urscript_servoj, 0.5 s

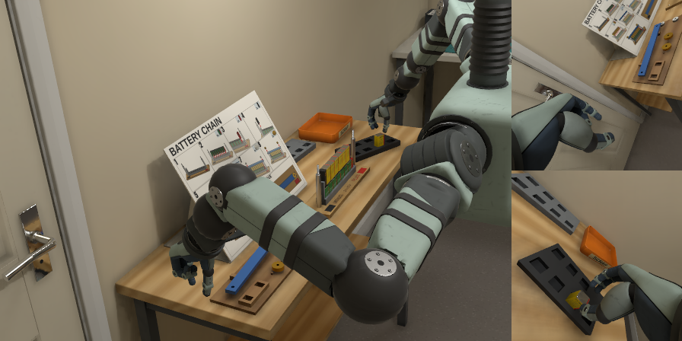R joints 133 52 -23 81 -6 -2 -30, 459 -610 876, -2 -1 -100, 89 -45 -1, 30, tips 12 18 105, 20 61 105, 5 61 105, -8 34 55. L joints 150 98 50 112 74 -3 -93, 413 418 994, 0 0 -100, -94 35 1, 16, tips 13 -19 105, 13 -60 105, 5 -36 62, -9 -34 55. Torso joints 745. Base. Camera -142 1116 1623, 47 -77 -43, -87 -49 -7
servoj([2.3167, 0.9061, -0.4045, 1.4146, -0.0996, -0.0315, -0.5184]) # right
rq_move(161) # right
set_thumb([0.012, 0.018, 0.105]) # right
set_index([0.020, 0.061, 0.105]) # right
set_middle([0.005, 0.061, 0.105]) # right
set_ring([-0.008, 0.034, 0.055]) # right
servoj([2.6162, 1.7115, 0.8692, 1.9586, 1.2888, -0.0468, -1.6155]) # left
rq_move(204) # left
set_thumb([0.013, -0.019, 0.105]) # left
set_index([0.013, -0.060, 0.105]) # left
set_middle([0.005, -0.036, 0.062]) # left
set_ring([-0.009, -0.034, 0.055]) # left
set_torso([0.745])
set_base([0.000, 0.000, 0.0000])

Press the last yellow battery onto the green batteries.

servoj([2.2624, 0.9209, -0.3677, 1.3891, -0.1063, -0.0124, -0.5113]) # right
set_thumb([0.013, 0.018, 0.105]) # right
set_middle([0.005, 0.060, 0.105]) # right
servoj([2.6159, 1.7105, 0.8686, 1.9585, 1.2880, -0.0468, -1.6149]) # left
rq_move(202) # left
set_index([0.013, -0.059, 0.105]) # left
set_middle([0.005, -0.036, 0.063]) # left
set_ring([-0.009, -0.034, 0.054]) # left
set_base([0.000, 0.000, -0.0001])
